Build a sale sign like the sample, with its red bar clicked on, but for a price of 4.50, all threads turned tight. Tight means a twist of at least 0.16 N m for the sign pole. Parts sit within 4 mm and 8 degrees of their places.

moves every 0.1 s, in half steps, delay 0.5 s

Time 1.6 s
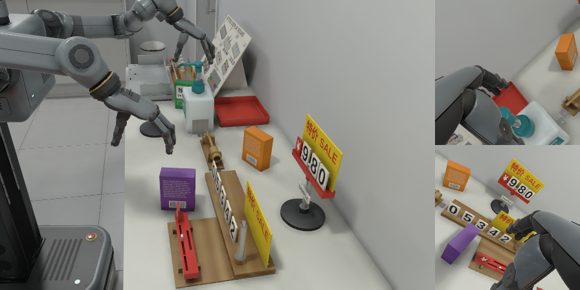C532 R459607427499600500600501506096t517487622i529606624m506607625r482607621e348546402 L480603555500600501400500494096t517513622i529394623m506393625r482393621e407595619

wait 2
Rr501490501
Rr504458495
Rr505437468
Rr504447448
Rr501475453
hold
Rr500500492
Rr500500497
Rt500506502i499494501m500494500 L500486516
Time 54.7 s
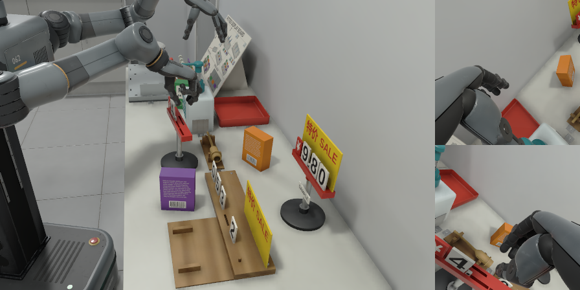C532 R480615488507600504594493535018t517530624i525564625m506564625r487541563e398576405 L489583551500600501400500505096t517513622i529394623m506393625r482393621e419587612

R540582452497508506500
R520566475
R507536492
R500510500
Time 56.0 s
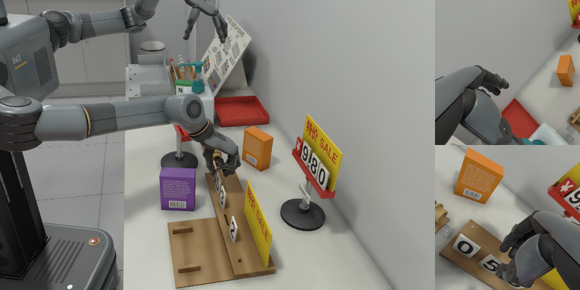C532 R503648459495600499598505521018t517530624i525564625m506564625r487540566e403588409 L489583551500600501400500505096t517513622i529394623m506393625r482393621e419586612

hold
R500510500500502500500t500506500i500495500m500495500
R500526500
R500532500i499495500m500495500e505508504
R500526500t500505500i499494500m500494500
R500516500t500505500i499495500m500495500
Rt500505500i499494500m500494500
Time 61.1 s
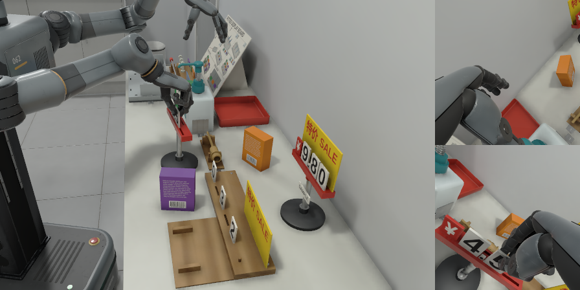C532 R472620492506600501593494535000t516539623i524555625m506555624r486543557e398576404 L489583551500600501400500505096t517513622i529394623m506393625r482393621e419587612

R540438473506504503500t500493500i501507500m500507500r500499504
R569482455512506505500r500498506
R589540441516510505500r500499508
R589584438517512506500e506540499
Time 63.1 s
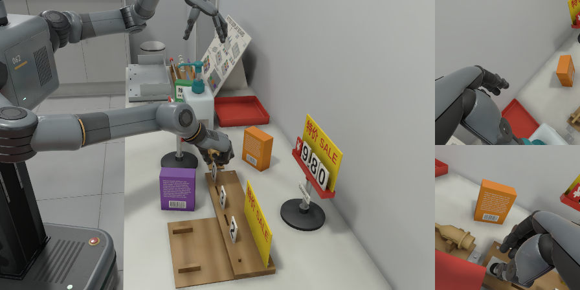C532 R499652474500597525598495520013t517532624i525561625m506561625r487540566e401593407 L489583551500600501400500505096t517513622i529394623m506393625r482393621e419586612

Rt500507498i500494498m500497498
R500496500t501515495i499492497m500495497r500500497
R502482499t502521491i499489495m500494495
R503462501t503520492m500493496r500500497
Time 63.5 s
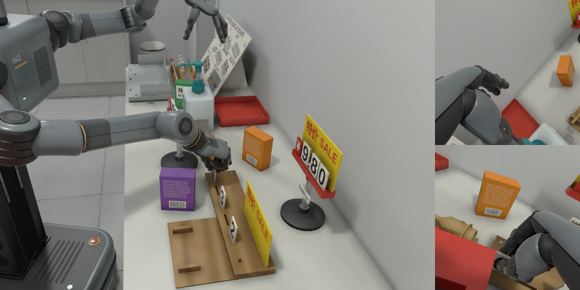C532 R499655474500597525598495520002t517536624i524554626m506555625r487540566e401595407 L489583551500600501400500505096t517513622i529394623m506393625r482393621e419586612

R499436503499498498500i499487496m500491496r500500497
R495412503499496498500r500500497
R484392504501494497500
R472382507500492496500r500500497e480444481 Le502500499
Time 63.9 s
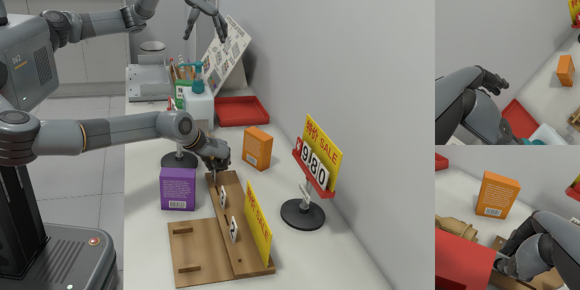C532 R499654474500597525598495520000t516538623i524553625m506554624r487540564e401594407 L489583551500600501400500505096t517513622i529394623m506393625r482393621e419586612

R452386513500490496500e475444480
R436396520501490497500e466452476
R417422524501492497500t503520492m500493496r500501498e457462472
R409450526501492497500e450474468
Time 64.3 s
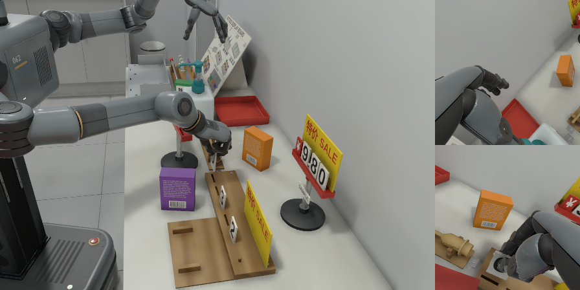C532 R498636474501597525597493523000t516538623i524552625m506553624r487540561e399587405 L489583551500600501400500505096t517513622i529394623m506393625r482393621e419586612

R433492519e465490478
R465524511500496500500r500501499
R489526504
R498512501
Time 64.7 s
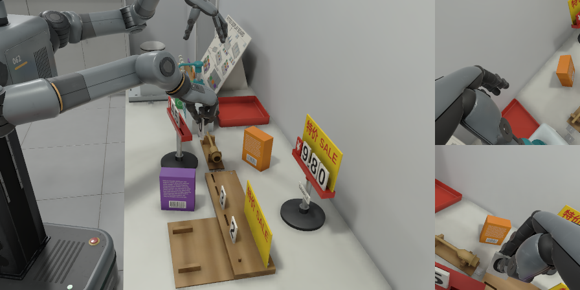C532 R485614478503597525595490529000t516538623i524552625m506553624r487540558e391576399 L489583551500600501400500505096t517513622i529394623m506393625r482393621e419586612

R500502500501500502500
hold
hold
hold
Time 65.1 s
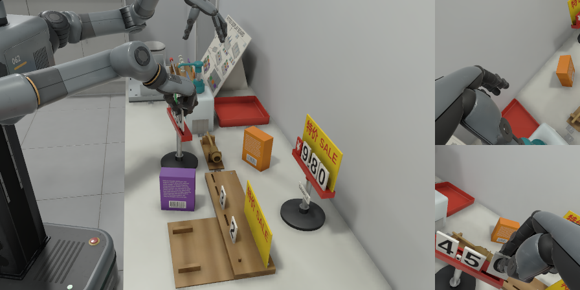C532 R475615481503597525594489532000t516538623i524552625m506553624r487542557e386576396 L489583551500600501400500505096t517513622i529394623m506393625r482393621e419587612

R500502504504506500500
R499504507509510500500
R498506505
R500506500503502498500
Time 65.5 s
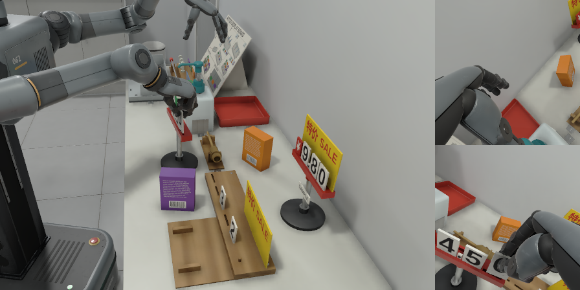C532 R475615481502597525594489532000t516538623i524552625m506553624r487542557e386576396 L489583551500600501400500505096t517513622i529394623m506393625r482393621e419586612

R500508500
R500510500
R500512500
R500512500
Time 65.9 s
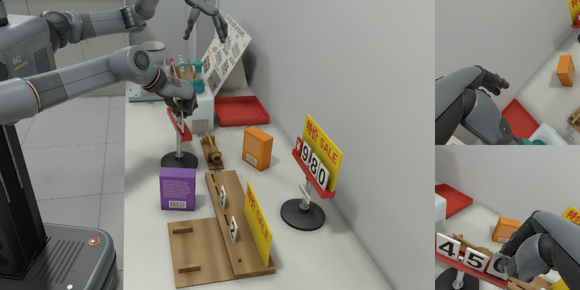C532 R475616482504596529595488527000t516538623i524552625m506553624r487542557e386577396 L489583551500600501400500505096t517513622i529394623m506393625r482393621e419586612

R500510500
R500510500t504520492r500501500
R500510500
R500506500
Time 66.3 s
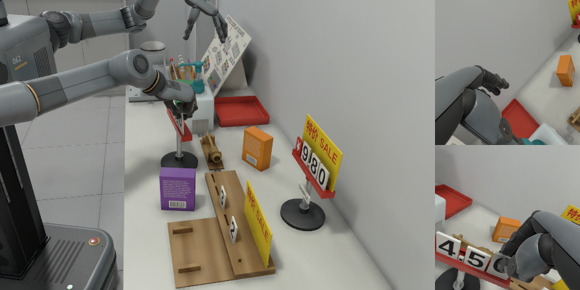C532 R475619482504595530595487527000t516538623i524552625m506553624r487542557e386578395 L489583551500600501400500505096t517513622i529394623m506393625r482393621e419586612

hold
hold
hold
hold
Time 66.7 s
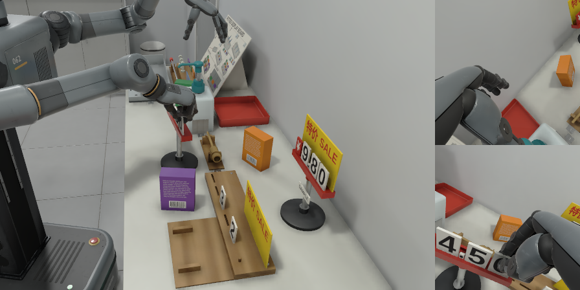C532 R475621482504595530595487527000t517538623i524552625m506553624r486543557e386579395 L489583551500600501400500505096t517513622i529394623m506393625r482393621e419586612

R500502500t502512496i499493497m500496498
R500504500t500501500i500499500m500499500
Rt500499500i500501500m500501500
Rt500499500i500503501m500502500
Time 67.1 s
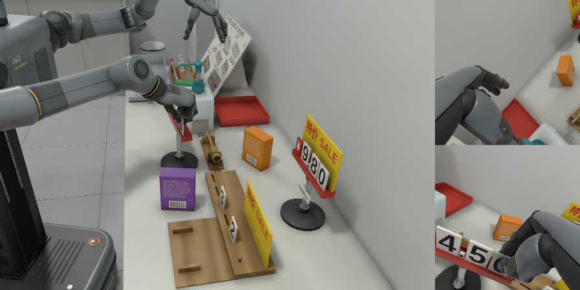C532 R475621482505595530595487527000t517538623i524552625m506553624r486543557e386579395 L489583551500600501400500505096t517513622i529394623m506393625r482393621e419586612

R500490500t500499500i500505501m500503500
R502470499t500499500m500503500
R509448488498502501500t501493499i501510499m500508500r500499503
R519440473496502500500i501512500m500508500r500498506
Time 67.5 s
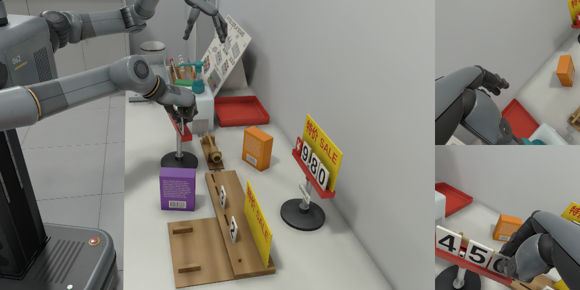C532 R475621482505595530595487527001t516535624i524552625m506553625r486543557e386579395 L489583551500600501400500505096t517513622i529394623m506393625r482393621e419586612

R540458445493502499500i501512500r500497507
R561484417491502500500t500499500i501505499r500499506
R571506405490504499500r500500504e507496505
R572516404489504497500
